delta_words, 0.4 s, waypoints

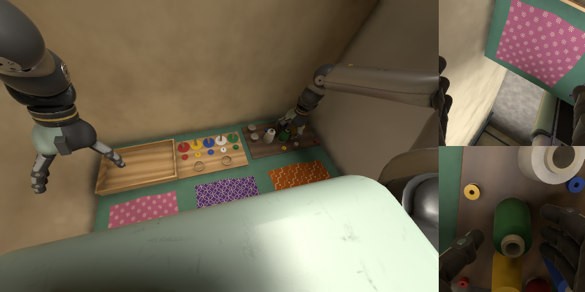R 347 613 440, 0 100 0, -53 -1 85, 58, tips 0 -39 145, 23 37 147, 0 37 147, -23 37 147. L -336 347 130, -22 91 -36, 82 37 43, 126, tips 0 76 145, 23 -74 147, 0 -74 147, -23 -74 147. Base. Head -12 60. Camera 1495, 0 87 50, 100 0 0

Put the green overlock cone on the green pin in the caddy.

R down 6 near 1 close 5t500504500i500496500m500496500r500496500 L right 0
